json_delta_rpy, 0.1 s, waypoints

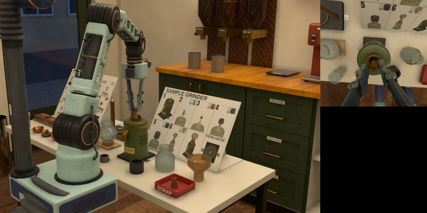R 473 220 233, 1 0 -100, 34 -94 0, 26. Base. Camera -605 -959 656, 70 67 -26, 69 -72 0

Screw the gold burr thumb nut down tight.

{"arm": {"position": {"x": 0.3, "y": -0.6, "z": -0.2}, "rotation": {"roll": 0.0, "pitch": 0.0, "yaw": 0.3}}, "base": {"forward": 0.5, "left": 0.2, "turn_left": 0.0}}
